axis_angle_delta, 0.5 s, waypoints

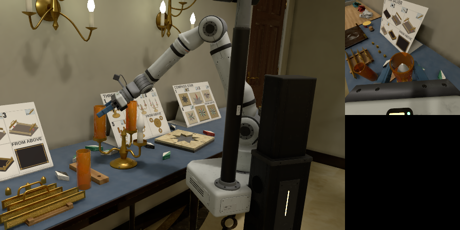R 375 528 1025, 10 82 -57, 99 -11 1, 51. Base. Camera -933 681 1333, 91 -34 -23, -34 -94 4

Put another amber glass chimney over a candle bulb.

position: 0.0 0.0 0.0; gripper: 6.8
